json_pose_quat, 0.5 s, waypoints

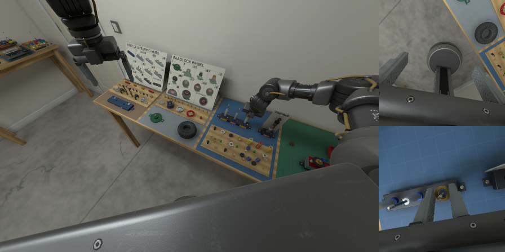R 561 -494 107, 33 -27 -90, -64 -77 0, 24. L 550 168 460, 0 0 -100, 0 -100 0, 110. Base. Camera 122 -15 722, 57 -11 -82, -20 -98 0
{"right": {"position": [0.561, -0.494, 0.107], "rotation": [0.074, 0.918, -0.329, 0.209], "gripper": 0.024}, "left": {"position": [0.550, 0.168, 0.460], "rotation": [0.000, -1.000, 0.000, 0.001], "gripper": 0.110}, "base": [0.000, 0.000, 0.000]}

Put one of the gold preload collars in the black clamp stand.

{"right": {"position": [0.560, -0.493, 0.048], "rotation": [0.073, 0.918, -0.329, 0.210], "gripper": 0.015}}
